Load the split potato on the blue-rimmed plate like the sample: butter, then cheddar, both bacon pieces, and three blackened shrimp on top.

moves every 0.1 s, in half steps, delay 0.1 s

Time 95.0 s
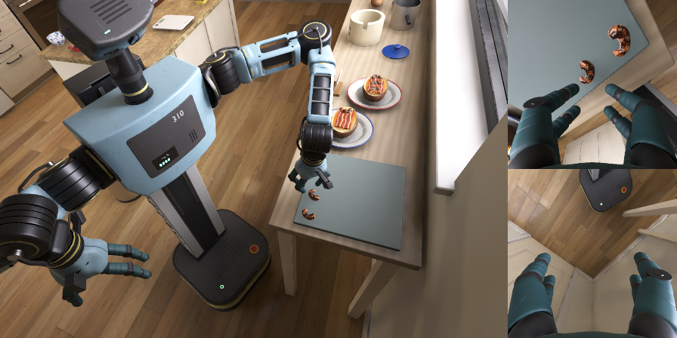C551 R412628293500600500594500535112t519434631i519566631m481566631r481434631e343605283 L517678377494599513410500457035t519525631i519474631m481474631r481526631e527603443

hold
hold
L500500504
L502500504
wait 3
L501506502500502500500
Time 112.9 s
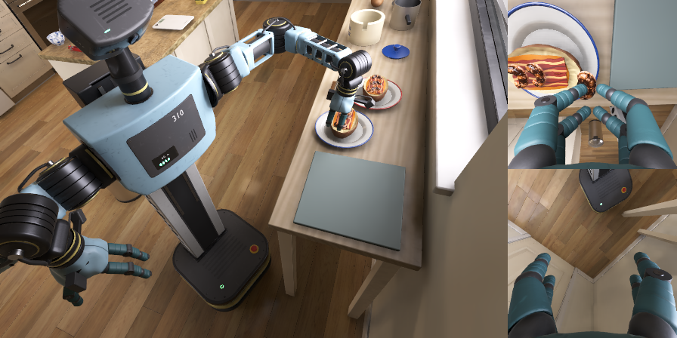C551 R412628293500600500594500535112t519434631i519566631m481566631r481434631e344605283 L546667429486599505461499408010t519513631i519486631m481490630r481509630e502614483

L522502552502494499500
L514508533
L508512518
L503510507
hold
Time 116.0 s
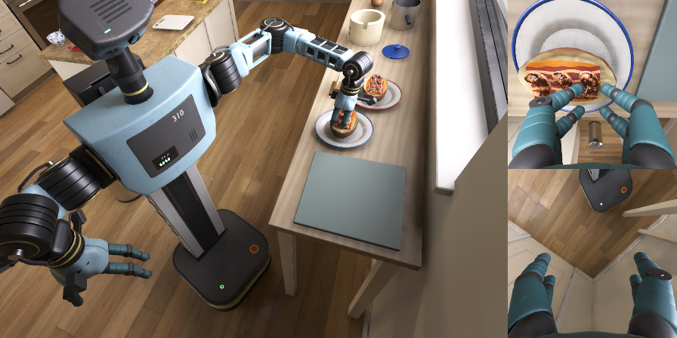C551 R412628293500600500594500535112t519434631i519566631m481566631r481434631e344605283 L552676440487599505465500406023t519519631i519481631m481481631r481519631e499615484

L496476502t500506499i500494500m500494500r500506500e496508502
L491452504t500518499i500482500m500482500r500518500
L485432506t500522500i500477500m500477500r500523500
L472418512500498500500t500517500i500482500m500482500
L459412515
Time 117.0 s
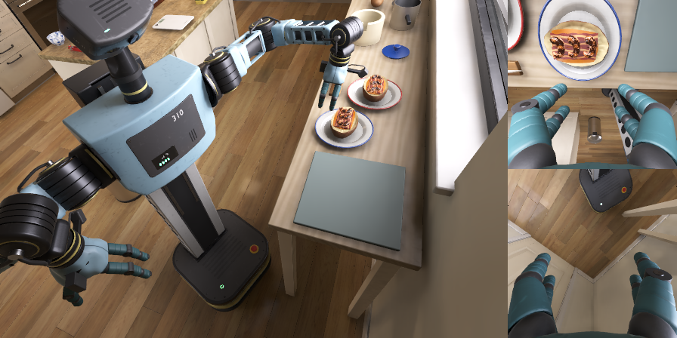C551 R412628293500600500594500535112t519434631i519566631m481566631r481434631e344605283 L541651444488599504466500406070t519543631i519457631m481457631r481543631e492616489

hold
hold
hold
hold
hold
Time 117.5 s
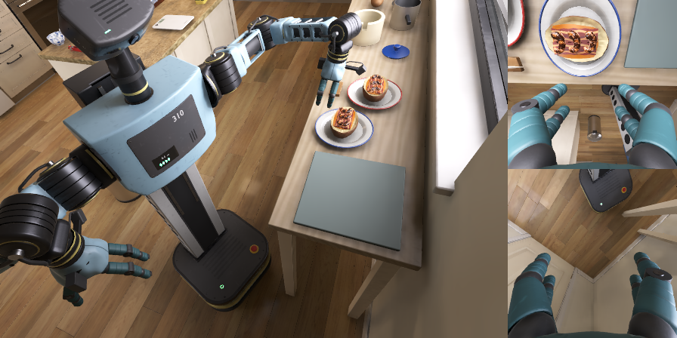C551 R412628293500600500594500535112t519434631i519566631m481566631r481434631e344605282 L540650444487599505466500406070t519543631i519457631m481457631r481543631e491615489

hold
hold
hold
hold
hold
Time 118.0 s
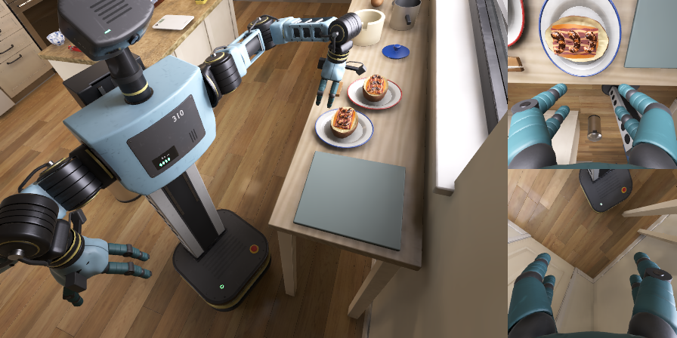C551 R412628293500600500594500535112t519434631i519566631m481566631r481434631e344605282 L540650444487599505466500406070t519543631i519457631m481457631r481543631e491615489

done
